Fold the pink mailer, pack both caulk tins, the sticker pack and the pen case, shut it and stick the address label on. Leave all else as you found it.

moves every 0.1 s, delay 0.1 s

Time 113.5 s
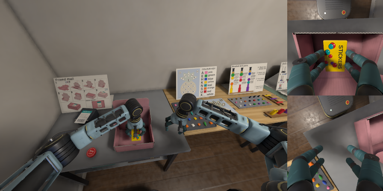C541 R543630326491600499404491525058t519463631i519537631m481537631r481463631e606577278 L488640327499600499400499491049t519533631i519467631m481468631r481533631e428590282

L512549504
L507542500
L503532500
L500520499
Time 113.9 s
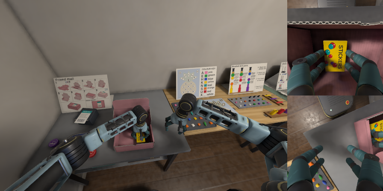C541 R543630326491600499404491525058t519463631i519537631m481537631r481463631e607577278 L493654329499600499400499491049t519533631i519467631m481468631r481533631e434592281

hold
hold
hold
hold
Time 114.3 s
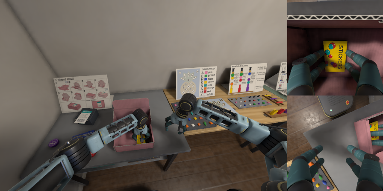C541 R543630327491600499404491525058t519463631i519537631m481537631r481463631e607577278 L493658329500600500400500491049t519533631i519467631m481468631r481533631e434594280

Lt500495499i500508499m500508499r500492499
Lt500499500i500499500m500499500r500499500
Lt500502500i500498500m500498500r500502500
Lt500504500i500496500m500496500r500504500
Lt500511500i500490500m500490500r500511500
Lt500512500i500488500m500488500r500511500
Lt500508500i500492500m500492500r500508500
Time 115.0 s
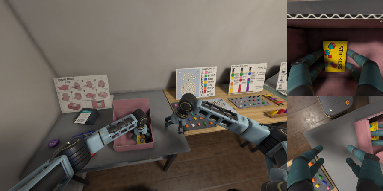C541 R543630326491600499404491525058t519463631i519537631m481537631r481463631e607577278 L493659329500600500400500491064t519540631i519461631m481461631r481540631e434594280

Lt500502500
Lr500501500
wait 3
L498488499
L495468498
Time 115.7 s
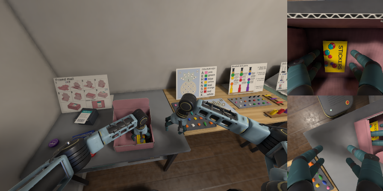C541 R543630326491600499404491525058t519463631i519537631m481537631r481463631e607577278 L493659329500600500400500491074t519545631i519455631m481455631r481545631e434594280

L489450496
L483441493
L474444482
L465455467
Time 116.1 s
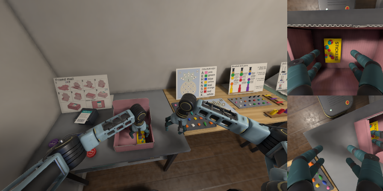C541 R543630326491600499404491525058t519463631i519537631m481537631r481463631e607577278 L489643328500600501400500491074t519545631i519455631m481455631r481545631e426591281

L453469459
L441481461e440496475
L432489471e437489471
L426495482
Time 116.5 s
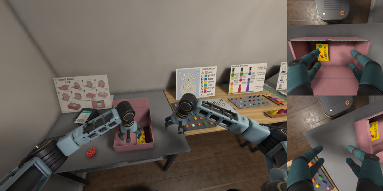C541 R543630326491600499404491525058t519463631i519537631m481537631r481463631e607577278 L473632316501600502400501491074t519545631i519455631m481455631r481545631e406590274

L423497489
L422498493
L422499491499501501500
L423499488499503501500
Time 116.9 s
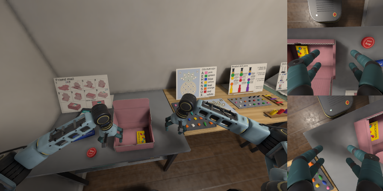C541 R543631326491600499404491525058t519463631i519537631m481537631r481463631e607577278 L447631313501600501400501491074t519545631i519455631m481455631r481545631e387584261

L428505483499506501500
L436514480500508501500
L450527480500508501500
L467540485
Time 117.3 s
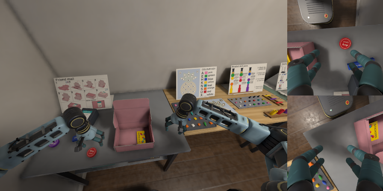C541 R543631327491600499404491525058t519463631i519537631m481537631r481463631e607577278 L424634308500600500400500498074t519545631i519455631m481455631r481545631e376577246

L482539491
L492526496
L498511498500500500500
L500502499
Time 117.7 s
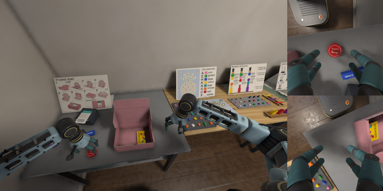C541 R543631327491600499404492525058t519463631i519537631m481537631r481463631e607577278 L417646305500600500400500501074t519545631i519455631m481455631r481545631e376578242

hold
hold
L500516499t500488500i500512500m500512500r500488500
L501531500
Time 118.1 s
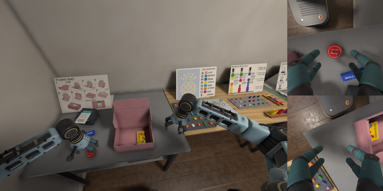C541 R543631327491600499404491525058t519463631i519537631m481537631r481463631e607577278 L417647305500600500400500501070t519543631i519457631m481457631r481543631e376578242

L501539500t500488500i500512500m500512500r500488500
L501534500t500488500i500512500m500512500r500488500
L500522499t500488500i500512500m500512500r500488500
Lt500498500i500503500m500503500r500497500
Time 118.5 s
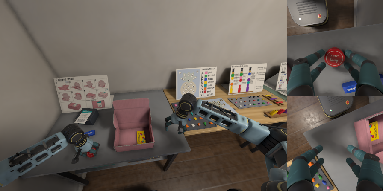C541 R543631327491600499404491525058t519463631i519537631m481537631r481463631e607577278 L417659306500600500400500501039t519527631i519471631m481471631r481528631e378583243

Lt500496499i500508498m500508498r500493498
Lt500492497i500513496m500514496r500488496
L500501499t500489497i500516496m500516496r500484496
Li500515496
Lm500515496r500486496
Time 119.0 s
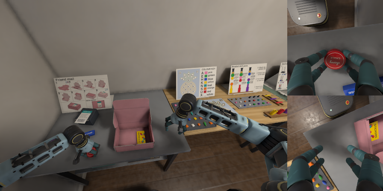C541 R543631327491600499404491525058t519463631i519537631m481537631r481463631e607577278 L417660306500600500400500501036t519525630i519473631m481473631r481526631e378583243

Lt499491498
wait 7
L500486499
L501471499
L502453500t500493498i500512497m500513497r500489497
L506443502500499500500t500492498i500514497m500514497r500487497
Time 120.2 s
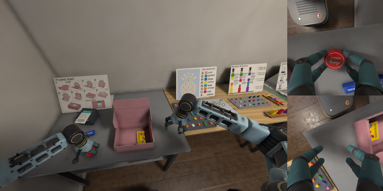C541 R543631327491600499404492525058t519463631i519537631m481537631r481463631e607577278 L417654306500600500400500501036t519525630i519473631m481473631r481526631e377580243

L517441506500497500500t500491498i500515496m500515496r500486496
L530446512500495500500
L547462516499494500500
L559477517499494500500
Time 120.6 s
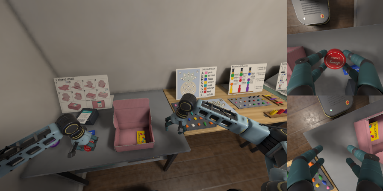C541 R543631327491600499404492525058t519463631i519537631m481537631r481463631e607577278 L424635308500600501400500497036t519525630i519474631m481473631r481526631e378579249

L567489514500495500500
L569496509500497500500
L569499505
L569500503
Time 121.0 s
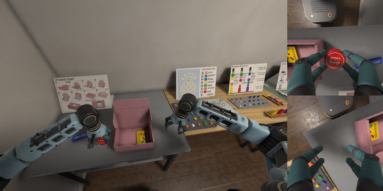C541 R543631326491600499404492525058t519463631i519537631m481537631r481463631e607577278 L446632312500600500400500492036t519525630i519474631m481473631r481526631e391587264

L568500504
L565501507
L554504519501499499500
L540508533
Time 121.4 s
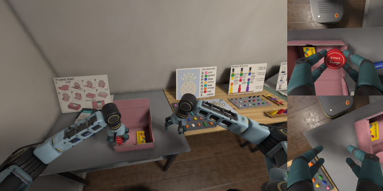C541 R543631326491600499404492525058t519463631i519537631m481537631r481463631e607577278 L469632315499600499400499492036t519525630i519474631m481473631r481526631e408591275

L521514543
L506521545
L495532536
L489541524
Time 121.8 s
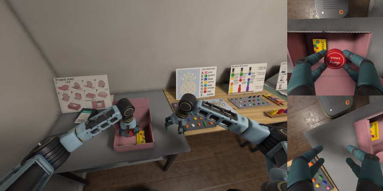C541 R543631326491600499404491525058t519463631i519537631m481537631r481463631e606577278 L477638328500600499400499491036t519525630i519474631m481473631r481526631e419589280

L487546514
L487545508
L490538505
L494529502
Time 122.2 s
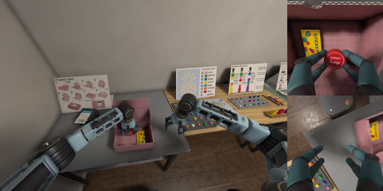C541 R543631326491600499404491525058t519463631i519537631m481537631r481463631e607577278 L474653334500600499400500491036t519525630i519474631m481473631r481526631e421593279

L497517500
L498508499
Lt499493498i500512497m500513497r500489497
Lt499495499i500509498m500510498r500491498
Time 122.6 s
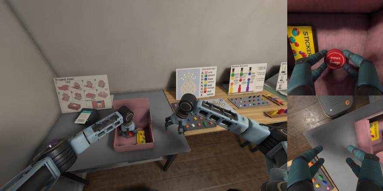C541 R543631326491600499404491525058t519463631i519537631m481537631r481463631e607577277 L473659334500600500400500491036t519525630i519474631m481473631r481526631e422594278

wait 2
Lt500494499
Lt500496499i500507498m500508498r500493498
Lt500498500i500502500m500503500r500498500
L499500499t500501500i500499500m500499500r500501500
Lt500503500i500497500m500497500r500503500
Lt500505500i500495500m500495500r500505500
Lt500518500i500483500m500482500r500518500
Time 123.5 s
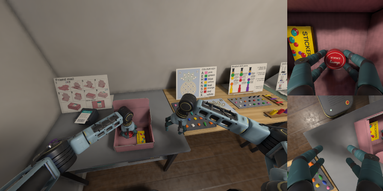C541 R543631326491600499404491525058t519463631i519537631m481537631r481463631e607577278 L473659335500600500400500491041t519528631i519471631m481471631r481529631e421594278

Lt500518500i500482500m500481500r500517500
Lt500513500i500487500m500487500
Lr500506500
hold
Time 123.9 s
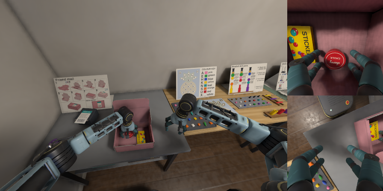C541 R543631326491600499404491525058t519463631i519537631m481537631r481463631e607577278 L473659334500600500400500491074t519546631i519455631m481454631r481544631e421594278

hold
hold
L500496498
L502478496
L505458492
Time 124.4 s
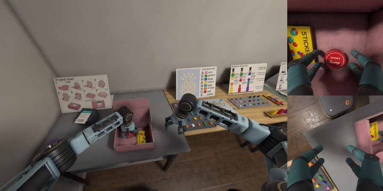C541 R543631326491600499404491525058t519463631i519537631m481537631r481463631e607577278 L473657334500600500400500491075t519546631i519455631m481454631r481546631e421594278

L509443484
L510440475e488487505
L505449458
L492462446
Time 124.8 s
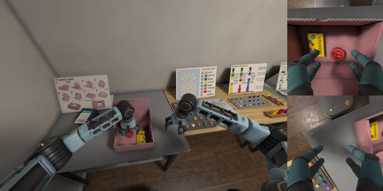C541 R543631326491600499404491525058t519463631i519537631m481537631r481463631e607577278 L476638327500600501400501491075t519546631i519454631m481454631r481546631e416590279

L468476451
L444487465
L428494480
L421497489
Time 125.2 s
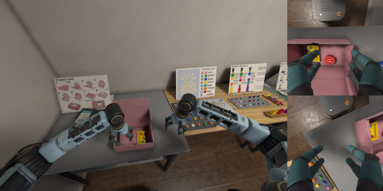C541 R543631327491600499404491525058t519463631i519537631m481537631r481463631e607577278 L461632314501600502400501491075t519546631i519454631m481454631r481546631e399590269

L419498494
L419498495500499501500
L419498497501498501500
L420499500501497501500
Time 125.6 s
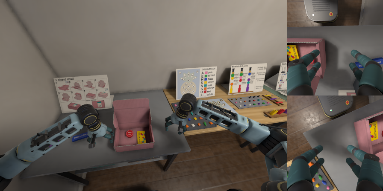C541 R543631326491600499404491525058t519463631i519537631m481537631r481463631e607577278 L434631313501600502400501490075t519546631i519454631m481454631r481546631e383583255

L420500503502497501500
L420500505503497502500
L420500505503496502500
L420500505503496502500
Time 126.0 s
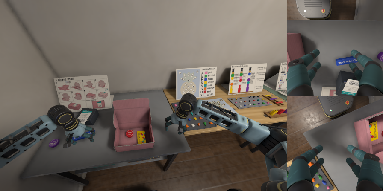C541 R543631327491600499404491525058t519463631i519537631m481537631r481463631e607577278 L407632315500600504401501486075t519546631i519454631m481454631r481546631e374574243

L421500505503496501500
L421501505504496501500
L422501505504496501500
L424505505504496502500
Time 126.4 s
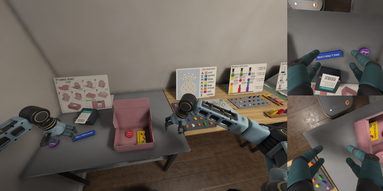C541 R543631327491600499404491525058t519463631i519537631m481537631r481463631e607577278 L380632318500600508402501482075t519546631i519454631m481454631r481546631e372569237

L432513505503497502500
L440523504
L449532504
L458536503501499501500
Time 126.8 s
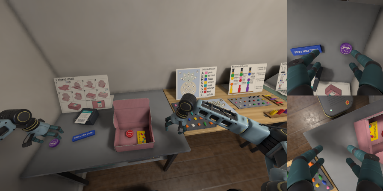C541 R543631327491600499404491525058t519463631i519537631m481537631r481463631e607577278 L357639320499600510402501480075t519546631i519454631m481454631r481546631e373571240

L474528501
hold
hold
hold
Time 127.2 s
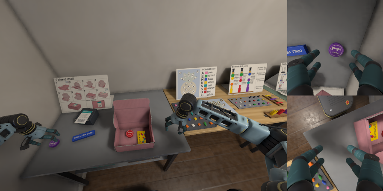C541 R543631326491600499404492525058t519463631i519537631m481537631r481463631e607577278 L351646320499599510402501479075t519546631i519454631m481454631r481546631e375575243

L501500500500500501500
L501500500
hold
L500508499t500488500i500512500m500512500r500489500
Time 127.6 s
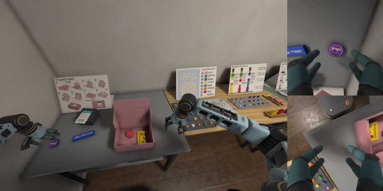C541 R543631327491600499404492525058t519463631i519537631m481537631r481463631e607577278 L350646320498599510402500479075t519546631i519454631m481454631r481546631e375575243

L497523499e505507509
L496534499t500488500i500512500m500512500r500489500
L496536500t500488500i500512500m500512500r500488500
L499528500t500488500i500512500m500512500r500488500
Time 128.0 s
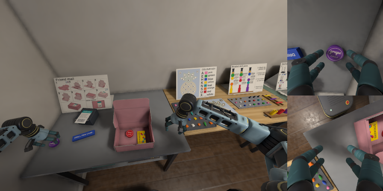C541 R543630327491600499404492525058t519463631i519537631m481537631r481463631e607577278 L349655321498599510402501479048t519532631i519467631m481467631r481534631e377578247

L500516500t500495500i500511500m500511500r500488500
Lt500495500i500505500m500506500r500494500
Lt500497499i500503499m500504499r500497499
Lt500492498i500509497m500510497r500490497
